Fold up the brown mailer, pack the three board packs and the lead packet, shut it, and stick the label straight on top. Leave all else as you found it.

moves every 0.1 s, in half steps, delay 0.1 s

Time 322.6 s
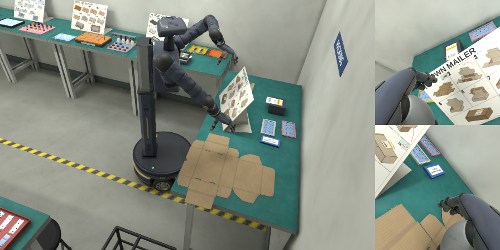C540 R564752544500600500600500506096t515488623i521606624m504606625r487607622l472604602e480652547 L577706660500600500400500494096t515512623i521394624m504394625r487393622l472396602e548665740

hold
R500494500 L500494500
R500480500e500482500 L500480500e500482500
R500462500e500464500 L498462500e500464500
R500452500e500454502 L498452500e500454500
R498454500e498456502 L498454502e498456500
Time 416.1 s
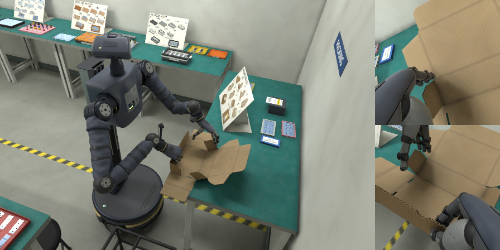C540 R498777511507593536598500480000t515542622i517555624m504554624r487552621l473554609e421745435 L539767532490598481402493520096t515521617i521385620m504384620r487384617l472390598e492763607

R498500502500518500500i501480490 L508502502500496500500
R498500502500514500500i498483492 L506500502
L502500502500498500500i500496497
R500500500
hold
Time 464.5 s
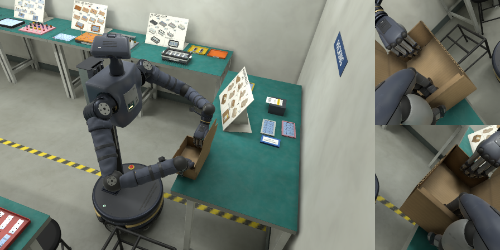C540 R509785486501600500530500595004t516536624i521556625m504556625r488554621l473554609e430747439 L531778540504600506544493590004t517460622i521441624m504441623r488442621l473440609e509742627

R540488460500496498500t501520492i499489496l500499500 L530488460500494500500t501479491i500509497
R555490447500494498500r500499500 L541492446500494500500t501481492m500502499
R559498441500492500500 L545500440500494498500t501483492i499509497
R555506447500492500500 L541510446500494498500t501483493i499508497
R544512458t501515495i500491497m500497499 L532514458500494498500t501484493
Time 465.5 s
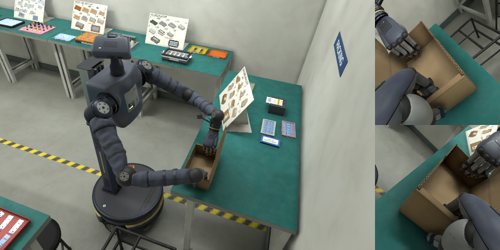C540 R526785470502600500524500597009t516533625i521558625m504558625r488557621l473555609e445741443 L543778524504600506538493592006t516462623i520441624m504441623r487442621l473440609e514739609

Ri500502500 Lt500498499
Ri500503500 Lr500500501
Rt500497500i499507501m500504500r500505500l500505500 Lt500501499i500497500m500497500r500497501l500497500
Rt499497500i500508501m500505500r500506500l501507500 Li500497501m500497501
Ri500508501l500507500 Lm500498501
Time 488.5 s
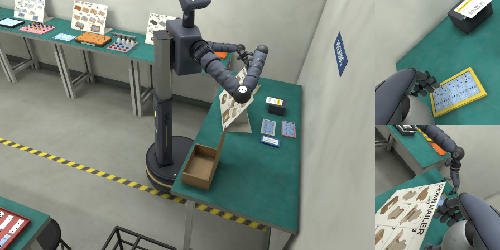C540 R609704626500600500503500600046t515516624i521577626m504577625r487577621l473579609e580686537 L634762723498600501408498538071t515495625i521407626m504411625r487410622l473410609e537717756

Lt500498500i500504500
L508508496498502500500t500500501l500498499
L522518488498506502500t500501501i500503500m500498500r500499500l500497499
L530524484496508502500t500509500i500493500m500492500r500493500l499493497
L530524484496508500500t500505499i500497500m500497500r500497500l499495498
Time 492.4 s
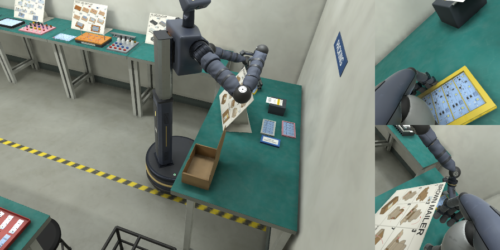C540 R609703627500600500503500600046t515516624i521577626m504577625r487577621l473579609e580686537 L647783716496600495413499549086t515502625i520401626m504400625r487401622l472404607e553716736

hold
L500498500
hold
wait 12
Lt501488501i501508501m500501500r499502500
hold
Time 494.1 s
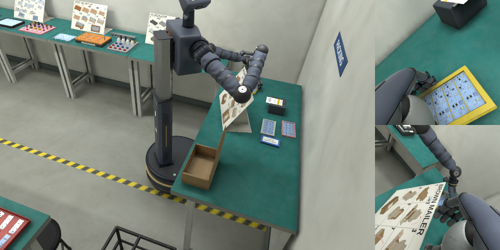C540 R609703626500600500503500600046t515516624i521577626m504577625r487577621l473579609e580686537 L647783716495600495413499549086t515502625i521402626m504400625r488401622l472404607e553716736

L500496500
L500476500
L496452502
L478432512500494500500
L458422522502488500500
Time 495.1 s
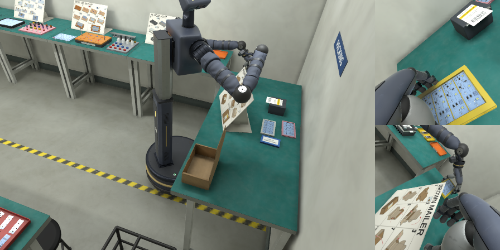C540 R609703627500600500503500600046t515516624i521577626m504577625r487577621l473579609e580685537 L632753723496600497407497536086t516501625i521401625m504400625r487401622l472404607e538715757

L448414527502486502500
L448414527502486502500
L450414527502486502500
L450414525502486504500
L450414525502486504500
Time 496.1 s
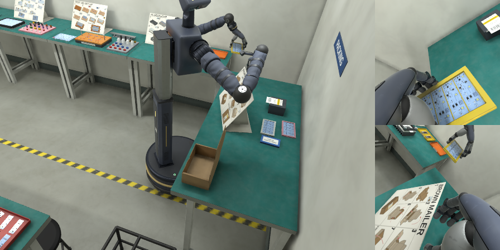C540 R609703627500600500503500600046t515516624i521577626m504577625r487577621l473579609e580685537 L603705738494600501401494509086t515501625i521402626m504400625r487401622l472404607e524697777

L492482506
hold
hold
Lr501503501
hold
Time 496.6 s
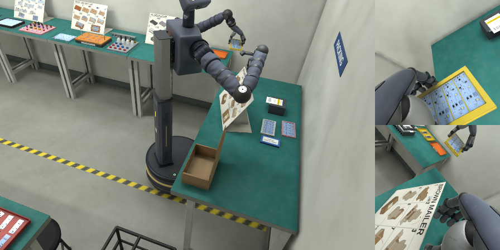C540 R609703626500600500503500600046t515516624i521577626m504577625r487577621l473579609e580685537 L602703739493600501401493507086t515501625i521402626m504400625r487401622l472404607e524696778

B500500499
Lt500488501r500501500 B500500495
B500500489
B500500482
B500500477
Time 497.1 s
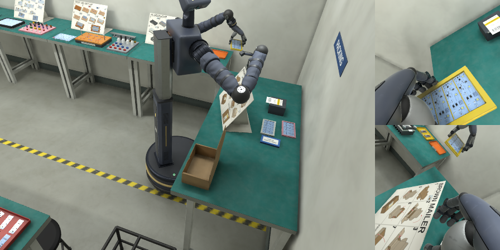C540 R608703624500600500505500600046t515516624i521577626m504577625r487577621l473579609e578685535 L604703737493600501401493510086t515501625i521402626m504400625r487401622l472404607e526696777

L500498496 B500500471
R500500498 B500500466
B500500461
B500500456
R498500498 B500500450
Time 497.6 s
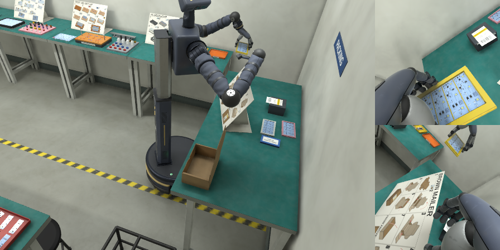C540 R604703608500600500519500598046t515516624i521577626m504577625r487577621l473579609e560685525 L615703720493600502403493524086t515501625i521402626m504400625r487401622l472404607e545696771

L500500498 B500500446
B500500442
B500500438
B500500434
B500500430
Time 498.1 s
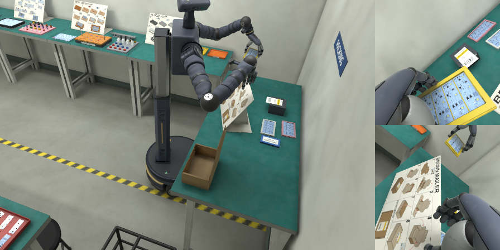C540 R592704585500600500541500591046t515516624i521577626m504577625r487577621l473579609e530685513 L628703692494600504411493545086t515501625i521401626m504400625r487401622l472404607e572696757

B500500427
L500498498 B500500424
B500500421
B500500419
B500500418
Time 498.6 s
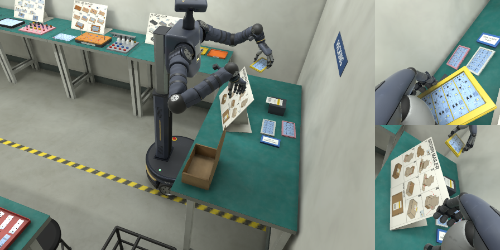C540 R570704560500600500565500576046t515516624i521577626m504577625r487577621l473579609e490685509 L635703651495600505428493569086t515501625i521401626m504400625r487401622l472404607e600696731

B500500416
R498498500 B500500415
B500500414
R498500500 B500500414
B500500414
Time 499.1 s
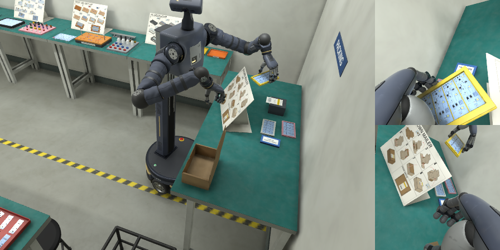C540 R538703542500600500586500551046t515516624i521577626m504577625r487577621l473579609e446685519 L629703607497600507453493588086t515501625i521401626m504400625r487401622l472404607e621696693

B500500415
B500500416
B500500417
B500500419
B500500421
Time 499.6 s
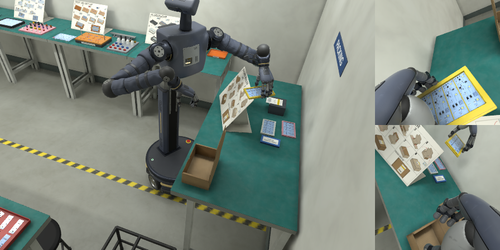C540 R502703534500600500598500521046t515516624i521577626m504577625r487577621l473579609e408685541 L610703568499600507483493598086t515501625i521401626m504400625r487401622l472404607e629696652

Lt501488501i501510502m499501500r500502500 B500500424
B500500427
B500500430
B500500434
B500500438
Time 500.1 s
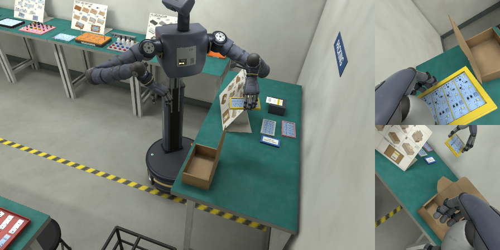C540 R471703537500600500600500494046t515516624i521577626m504577625r487577621l473579609e382685569 L583703540501600507511493599086t515502625i522402626m504400625r487401622l472404607e625696616

B500500442
R502500500 L502500502 B500500446
B500500451
B500500456
B500500461
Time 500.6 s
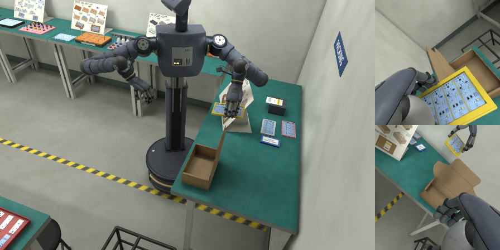C540 R449704544500600500597500475046t515516624i521577626m504577625r487577621l473579609e369685593 L561703526503600507530493595086t515502625i522402626m504400625r487401622l472404607e616696592

B500500466
B500500472
R502498500 L502500502 B500500478
B500500483
R504500500 L504498500 B500500489
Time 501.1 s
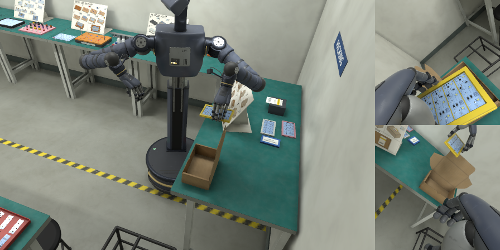C540 R439703550500600500594500465046t515516624i521577626m504577625r487577621l473579609e364685606 L548703520503600506539493592086t515502625i522402626m504400625r487401622l472404607e610696580

L502498500i499509501m501501500r500503501 B500500495
R500500500
hold
Lr500501500
hold
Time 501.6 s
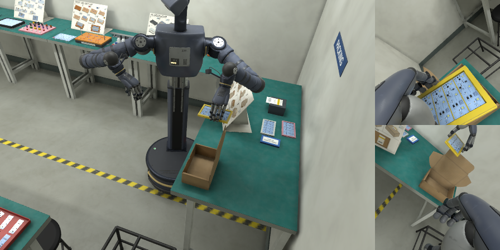C540 R439703550500600500593500464046t515516624i521577626m504577625r487577621l473579609e364685607 L547703519503600506540493591086t515502625i521402626m504400625r487401622l472404607e609696579

hold
L478502500500484500500
L456506498502468500500
L446512491502464500500
L446520485502464500500
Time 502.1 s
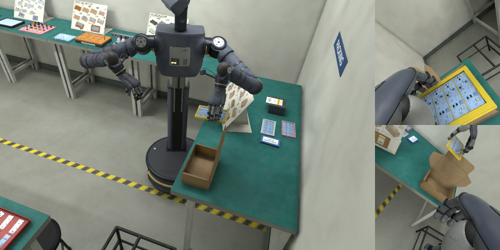C540 R439703550499600500593500464046t515516624i521577626m504577625r487577621l473579609e364685607 L540705519502600508523492597086t515501625i521402626m504400625r487401622l472404607e603697574

L448534479502464502500
L454546474502464504500
L462562466502462504500
L466572458502462504500
L474582454500464504500
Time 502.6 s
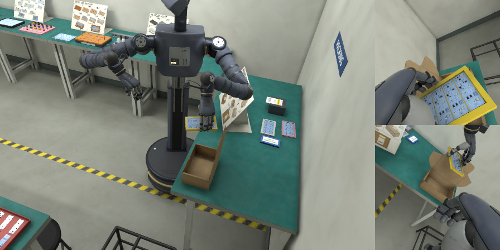C540 R439703550499600500593500464046t515516624i521577626m504577625r487577621l473579609e364685607 L528719510495599510488490599086t515501625i521402626m504400625r487401622l472404607e589704568

L482588452498464504500
L492586456498464504500
L498582460498464502500
L504574468496464500500e472522504
L506564474494464500500t499488501i499510502r500502500e476518504
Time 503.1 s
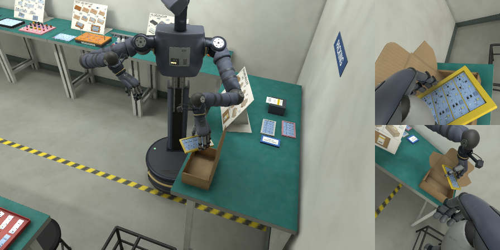C540 R439703550500600500593500464046t515516624i521577626m504577625r487577621l473579609e364685607 L525739499490599507459489591086t515501625i521402626m504400625r487401622l472404607e580711568

L510554482494462500500
L512548488496462500500
L512540492496464498500
L512534496496464498500
L510526500496464498500
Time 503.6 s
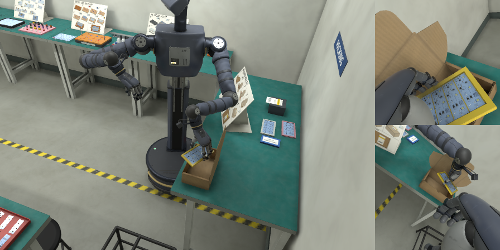C540 R439703550500600500593500464046t515516624i521577626m504577625r487577621l473579609e364685607 L528754495490600499428494569085t515501625i521402626m504400625r487401622l472404607e572717569

L510522504498464496500
L510518508498464496500
L510514510498464496500
L512510510498464496500
L510508512500466496500
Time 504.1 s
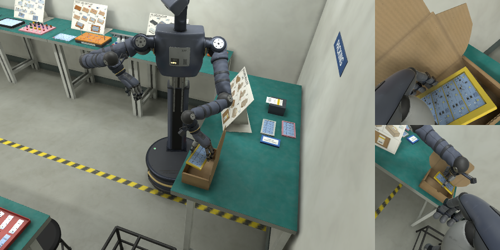C540 R439703550500600500593500464046t515516624i521577626m504577625r487577621l473579609e364685607 L531758497494600494408497540085t515501625i521402626m504400625r487401622l472404607e564719570

L506504508500478496500
hold
hold
hold
L506546498e504506506
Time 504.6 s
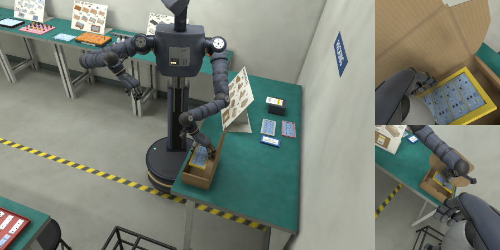C540 R439703550500600500593500464046t515516624i521577626m504577625r487577621l473579609e364685607 L532759498497600494405499531085t515501625i521402626m504400625r487401622l472404607e562719569

L512592496
L514610496
L510602498
L506572500t501488501i500510501r500503501
L502534500
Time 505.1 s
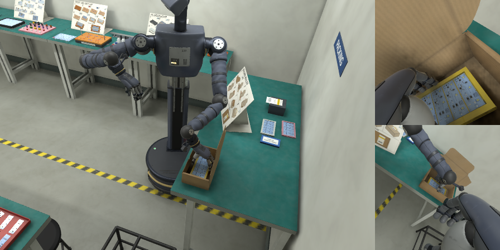C540 R439703550500600500593500464046t515516624i521577626m504577625r487577621l473579609e364685607 L535783497497600494405499531085t515502625i521402626m504400625r487401622l472404607e559724573

L500512500
L500504502
Li500509502r500501500
Lt500491501i500507501
Lt500497500i500503500r500501500
Lt500501500i500499500m500499500r500499500l500499500
Lt500502500i500498500m500497500r500498500l500498499
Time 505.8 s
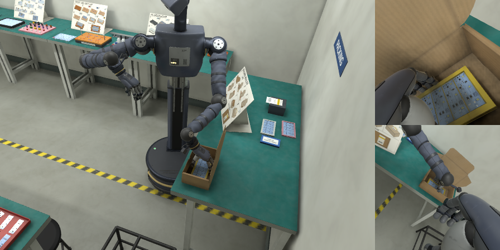C540 R439703550500600500593500464046t515516624i521577626m504577625r487577621l473579609e364685607 L535785497497600493405500531087t515503625i521402625m505400625r487401622l472404606e558724573

Lt500503500i500497500m500496500r500497500l500497498
Lt500503500i500497500m500495500r500497500l500496498
Li500499500r500499500
Lm500496500
hold
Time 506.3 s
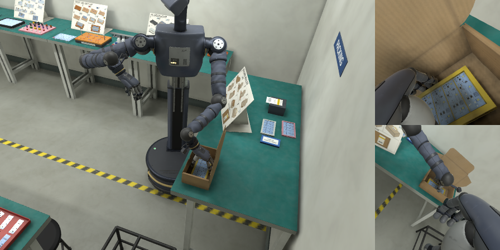C540 R439703550500600500593500464046t515516624i521577626m504577625r487577621l473579609e364685607 L534785497497600494405499531095t515507625i521397625m505397625r487398622l473402606e558724573

Lm500497500
hold
hold
L498460500
L496420502e524484488
L494400500t500501500m500502500r500499500l499496498e524478482
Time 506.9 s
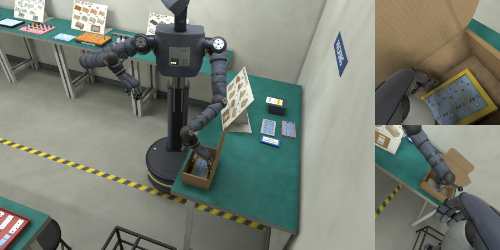C540 R439703550500600500593500464046t515516624i521577626m504577625r487577621l473579609e364685607 L534776497497600494405499531095t515507625i521400626m505394625r487398622l472401605e561723572

L492402500500502500500t500502499i500497499e516478480
L472414486500516500500m500502500r500499500
L452426472498530498500t500501500
L448432471496536498500i500497499r500499500
L456428478494538498500t500501500i500496499
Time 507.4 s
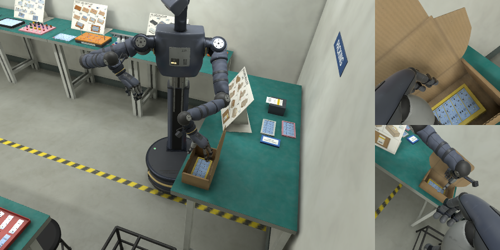C540 R439703550500600500593500464046t515516624i521577626m504577625r487577621l473579609e364686607 L525754493497600492412501548096t515509624i521400626m505396625r487397622l471398603e561716566

L466424484494538498500
L476422490496538498500e520468482
L488422498498538500500e532468484
L498420502498538500500
L510418510498536500500
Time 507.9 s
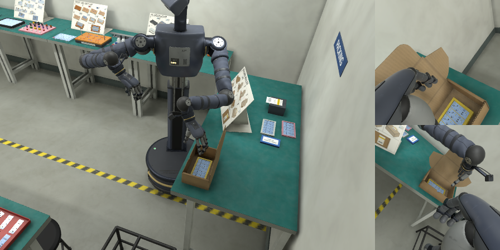C540 R439703550500600500593500464046t515516624i521577626m504577625r487577621l473579609e364685607 L520733491495599490435504576096t515510624i521396625m505396625r487396622l471398603e568708562

L520418516498536500500t500501500r500499500l501499500
L534422524498538500500
L544426528500538500500
L556430535502538500500e580470517
L566436539502538500500
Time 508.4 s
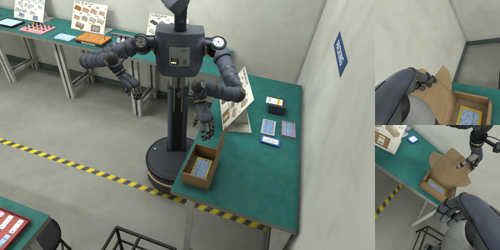C540 R439703550500600500593500464046t515516624i521577626m504577625r487577621l473579609e364685607 L529712497492599492466505594096t515511623i521396625m505396625r487395622l472397603e585702565

L576446543502538500500
L584454545504536500500i500499500m499499501r500499500
L590464547504536500500
L592476549504538500500
L596488549506538500500
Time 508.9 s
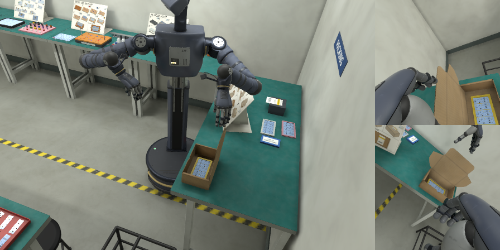C540 R439703550500600500593500464046t515516624i521577626m504577625r487577621l473579609e364685607 L552700510491600497501503600096t515511624i521396625m504395626r487394622l472397603e609697579

L598498547506536500500
L598510547506536500500
L596520547506538498500t500501500l500499500
L594530545504538498500
L590538545504538498500
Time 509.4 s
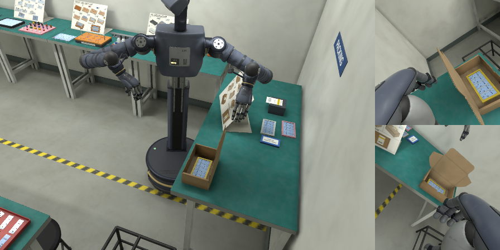C540 R439703550500600500593500464046t515516624i521577626m504577625r487577621l473579609e364685607 L578704524492600504536499593096t515511623i521397625m504395626r487394622l472396603e627691605

L586544545504538498500
L584548545504536498500
L582554543504536498500
L578560545504538498500m500499500r501499500
L574564547502538498500
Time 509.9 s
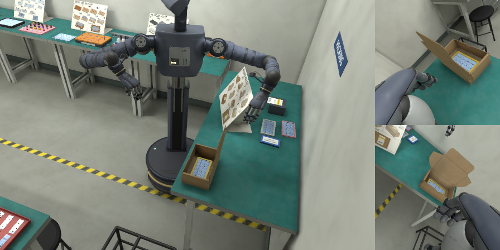C540 R439703550500600500593500464046t515516624i521577626m504577625r487577621l473579609e364685607 L601718536496599510566495575096t515511623i521397625m504395626r487394622l473397603e634681624

L570566547502538498500e508462528
L568568549502538496500i500498499
L563568551500538498500
L561570553500540498500
L559570557500540498500
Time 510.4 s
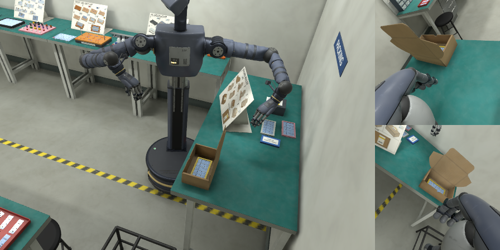C540 R439703550500600500593500464046t515516624i521577626m504577625r487577621l473579609e364685607 L619736550501599511588494547096t515512623i521399626m504394626r488393622l473397603e635675630

L557568559502538498500
L555566563502538500500
L551566565500538500500
L549564569498538500500
L549562573500538502500
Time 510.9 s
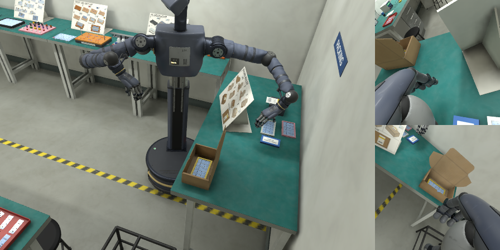C540 R439703550500600500593500464046t515516624i521577626m504577625r487577621l473579609e364685607 L634754567504600509599494514096t515512623i521399626m504394626r488393622l473397603e635682633

L549560575500538502500
L547556576500538502500
L547554582500538502500
L545550586500538504500
L541544582500534504500e500504508
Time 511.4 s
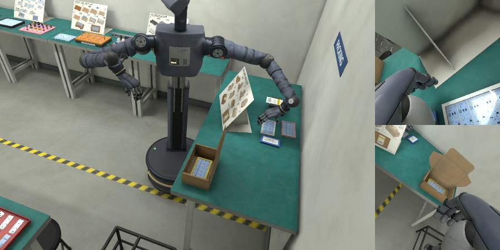C540 R439703550500600500593500464046t515516624i521577626m504577625r487577621l473579609e364685607 L646768586504600507598497482096t515512623i521399626m504394626r488393622l473397603e633686635

L525526550500522502500
L510508516
hold
hold
hold
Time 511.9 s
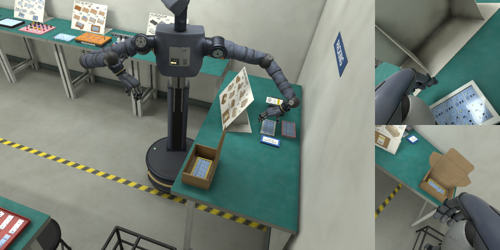C540 R439703550500600500593500464046t515516624i521577626m504577625r487577621l473579609e364685607 L650773595503600506595499469096t515512623i521399626m504394626r488393622l473397603e633687636

hold
L508536496
L514570492
L506568492
L502544496
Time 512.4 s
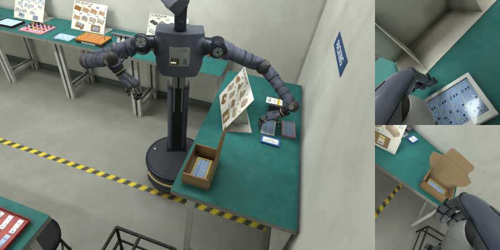C540 R439703550500600500593500464046t515516624i521577626m504577625r487577621l473579609e364685607 L652782594503600506595499469096t515512623i521399626m504394626r488393622l473397603e631696633

L498520500
Lt500498501i500498500m500503500r500503500l499500500
Li500499500m500501500
Lt500492502i500503501m500502501
Lt500499500i500499500m500502500
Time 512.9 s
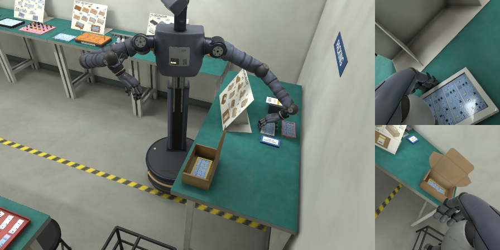C540 R439703550500600500593500464046t515516624i521577626m504577625r487577621l473579609e364685607 L652786594503600506595499469096t515508624i521398626m504395625r488396622l472399604e629701630

Lt500498500i500502500m500505501r499502500l500501501
Lt500498501i500499500m500502501r499504500
L502506500t500491502i500502501m500504501
Lt500486503i500503501m500506501r500504500l500502501
Lt500486502i500505501
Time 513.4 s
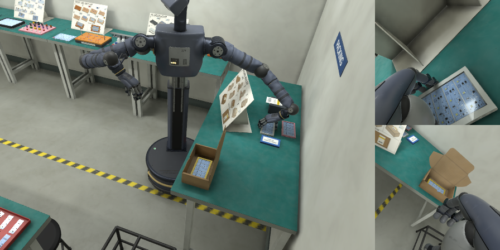C540 R438703550500600500593500464046t515516624i521577626m504577625r487577621l473579609e364685607 L652786594502600506595500469090t515503625i521401626m504395625r487400622l472400605e629701630

Lt500489501m500507501
Li500506501
Lm500507501
Lt500490501
Lt500489501i500507502m500507501l500501500
hold
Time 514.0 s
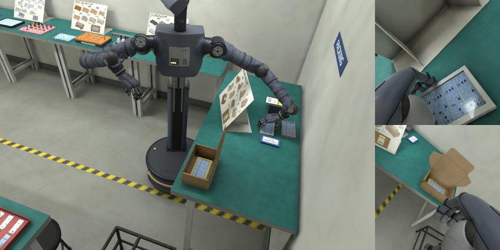C540 R438703550500600500593500464046t515516624i521577626m504577625r487577621l473579609e364685607 L652786594502600506595500469088t515501626i521400626m504396625r487400622l472403606e629701630

hold
hold
L502502500
L502494500
L502486500
L502474500i500508501m500501500r500503500
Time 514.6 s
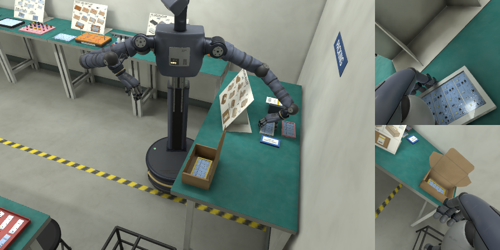C540 R439703550500600500593500464046t515516624i521577626m504577625r487577621l473579609e364685607 L652785594503600506595499469086t515501625i521401626m504400625r487401622l472403606e629700631

L500458500
L498448492500498500500
L492450456502486498500
L485456418506472496500
L479458402506464496500
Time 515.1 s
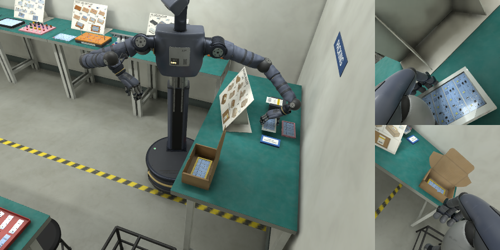C540 R439703550500600500593500464046t515516624i521577626m504577625r487577621l473579609e364685607 L651773588504600507597498476085t515501625i521402626m504400625r487401622l472403606e631694630

L475452404506462496500
L469448414506462498500
L465442422504462498500
L461440428504462498500
L457438432506460500500
